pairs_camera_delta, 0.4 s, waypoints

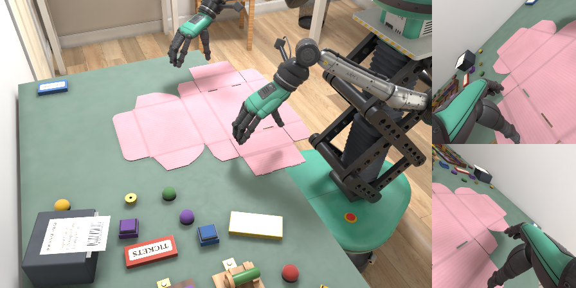R -70 -258 1187, -8 85 52, -75 29 -59, 96, tips 15 -12 123, 21 106 124, 4 106 125, -13 107 122, -28 104 102. L 107 -38 957, 8 73 68, 95 -25 16, 96, tips 15 10 123, 21 -104 125, 4 -105 125, -12 -105 122, -28 -103 103. Base. Camera 1482, 0 -74 -68

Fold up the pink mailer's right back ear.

R: position x=-18 y=+10 z=-18 rotation rx=-9.5 ry=-14.8 rz=-2.7 thumb thumb_x=+0 thumb_y=+0 thumb_z=+0 index index_x=+0 index_y=+0 index_z=+0 middle middle_x=+0 middle_y=+0 middle_z=+0 ring ring_x=+0 ring_y=+0 ring_z=+0 little little_x=+0 little_y=+0 little_z=+0 | L: position x=-8 y=-28 z=+29 rotation rx=+4.5 ry=+0.6 rz=+5.4 thumb thumb_x=+0 thumb_y=-2 thumb_z=+0 index index_x=+0 index_y=+1 index_z=+0 middle middle_x=+0 middle_y=+2 middle_z=+0 ring ring_x=+0 ring_y=+2 ring_z=+0 little little_x=+0 little_y=+1 little_z=+1
